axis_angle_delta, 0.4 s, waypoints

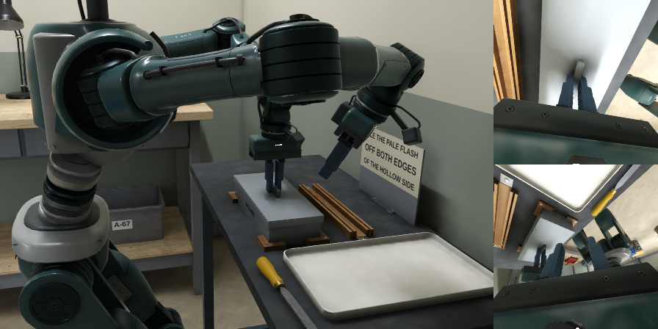R 410 -223 195, -38 31 -87, -65 -76 1, 41. L 388 12 76, -1 0 -100, -100 2 1, 9. Base. Camera 42 -955 451, 27 92 -30, 96 -28 1

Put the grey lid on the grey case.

left position: 0.0 0.0 0.0; gripper: 2.6
base: 0.0 0.0 0.0
